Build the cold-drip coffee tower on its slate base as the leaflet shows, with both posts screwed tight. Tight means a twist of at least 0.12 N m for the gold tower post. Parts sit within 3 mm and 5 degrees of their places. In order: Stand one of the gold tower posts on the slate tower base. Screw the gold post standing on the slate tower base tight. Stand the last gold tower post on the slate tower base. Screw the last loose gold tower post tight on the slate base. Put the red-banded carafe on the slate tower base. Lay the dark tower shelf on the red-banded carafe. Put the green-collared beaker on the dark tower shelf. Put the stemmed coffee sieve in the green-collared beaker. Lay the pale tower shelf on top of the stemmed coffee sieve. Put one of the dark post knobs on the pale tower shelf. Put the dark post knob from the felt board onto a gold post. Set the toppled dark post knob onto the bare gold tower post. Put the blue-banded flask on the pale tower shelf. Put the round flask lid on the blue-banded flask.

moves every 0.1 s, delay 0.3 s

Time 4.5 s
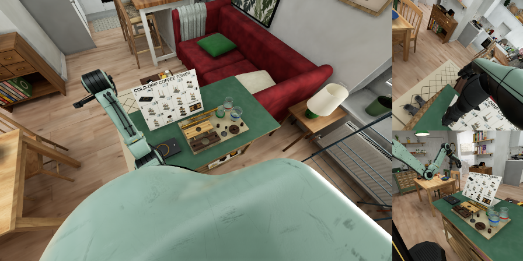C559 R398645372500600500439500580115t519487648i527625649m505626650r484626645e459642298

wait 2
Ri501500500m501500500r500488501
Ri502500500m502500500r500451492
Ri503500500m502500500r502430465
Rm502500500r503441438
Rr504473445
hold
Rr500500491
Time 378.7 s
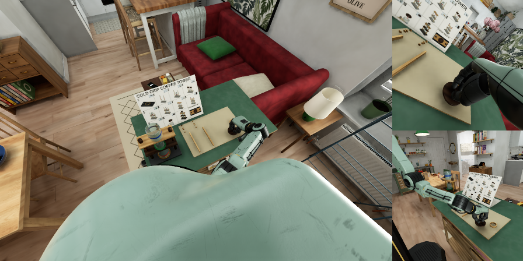C559 R567717385495599514463485592007t520544648i531569650m508572650r487550568e531648287

R472459492499497501500
R469461491500497501500
R465462489500496501500
R462464489499496501500
R461466488499496501500
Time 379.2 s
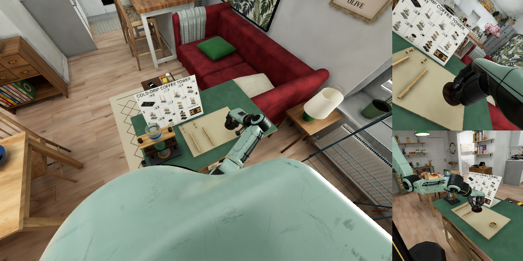C559 R554694381495599514459485590007t520544648i531569650m508572650r486552568e522654281

R460468488499496501500
R459470488500496501500
R458471487500496501500
R457472486499496501500
R456473487499497501500
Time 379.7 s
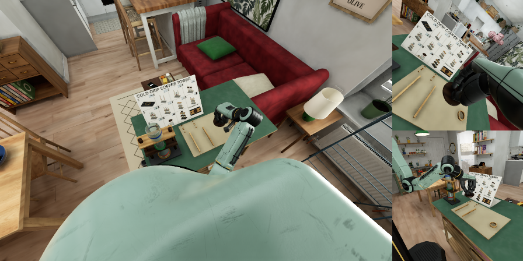C559 R535676375494599513453486587007t520544648i531569650m508572650r486552568e516657277

R456474487499497501500t502510497m500494497
R455475486500497501500
R454476486500497501500
R454477485499497501500
R454478485499497501500
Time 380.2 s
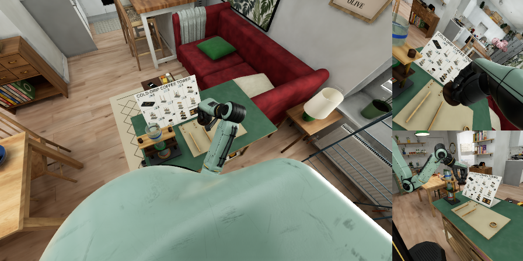C559 R509660366494599513448486584007t520544648i531569650m508571649r486552568e507660273

R454479485500497501500
R454480485500497501500
R454481484499497501500
R453481484
R453483484500498501500
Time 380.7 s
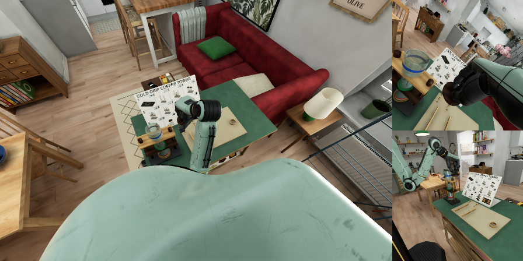C559 R483648358493599513444486582007t521544648i531569650m508571649r486552568e500660273

R454485483500497501500
R459488484
R467491487500498501500
R476496491
R485505495
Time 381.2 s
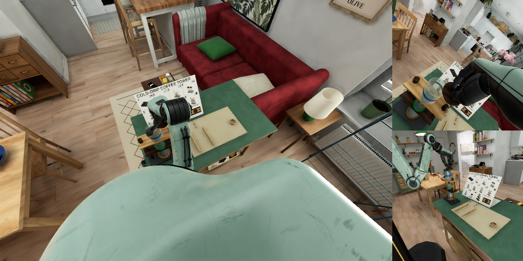C559 R458639348492599512441486580007t521544648i531569650m508571649r486552568e491659276

R493510497
R498506498t500510497
hold
R500500501
hold
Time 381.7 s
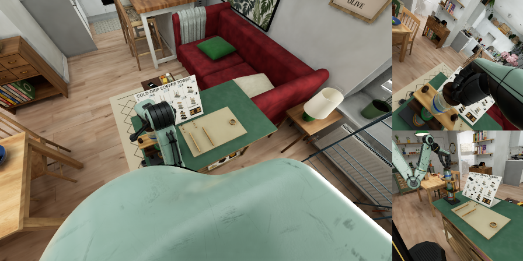C559 R450640345492599512440486579007t521544648i531569650m508571649r486552568e489660273

R500501500
R500503500
R500504500
R500505500
R500506500499500499500
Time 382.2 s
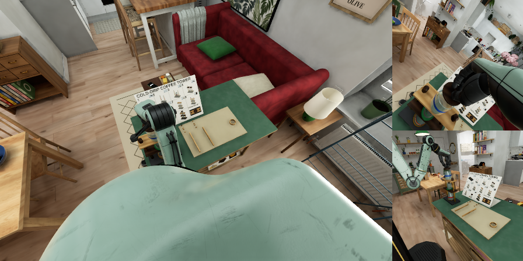C559 R450641345491599512440485579007t520544648i531569650m508571649r486552568e489660272

R500506500
R500505501
R500505500
R500505500
R500505500500500499500
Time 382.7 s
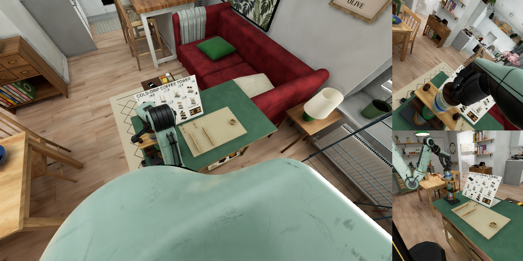C559 R450644346492599511440487579007t520544648i531569650m508571649r486552568e490661270

R500505500
R500505500
R500505500
R500505500
R500504500
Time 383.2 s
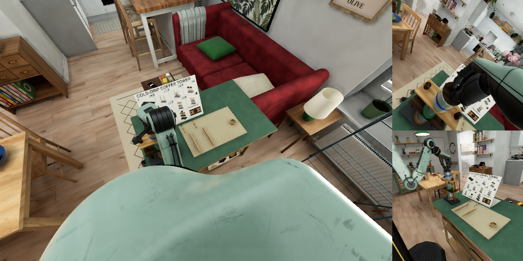C559 R450647346493599511440487579007t520544648i531569650m508571649r486552568e490662267

R500502500
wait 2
Rt500506498i499497499m500497499
Rt500501500i500499500m500499500
Rt500499500i500501500m500501500
hold
Rt500499500i500501500m500501500
Rt500499500i500501500m500501500
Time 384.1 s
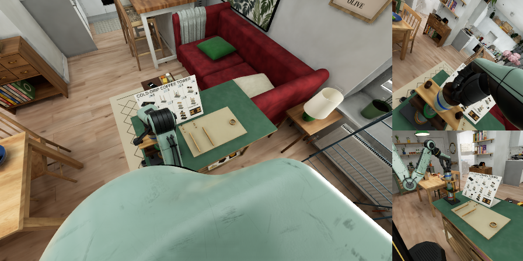C559 R450649346493599511440487579010t520542649i531570650m508573649r486552568e491662266

Rt500496500i500504500m500504500
Rt500489500i500510500m500509500r500498505
Rt499484500i500512500m500512500r500499506
Rt499481499i500512500m500512500r501499506
Rt499480499i500510500m500511500r501499506
Rt500481498i500510500m500510500r500498505
Rt500485499i500511500m500511500r500498504
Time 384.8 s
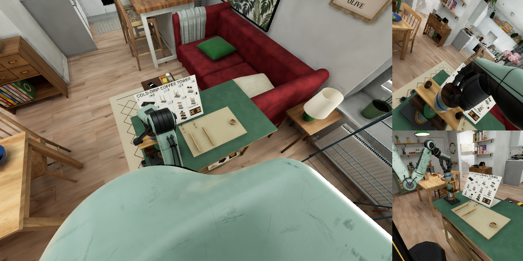C559 R450649346493599511440487579037t520528648i531583650m508585649r486551573e491662266

Rt500494501i500511500m500511501
Rt500497501i500511500m500511500r500500501
Rt500497501i500511500m500511500r500500501
Rt500493501i500511500m500511500
Rt500491501i500511500m500511500
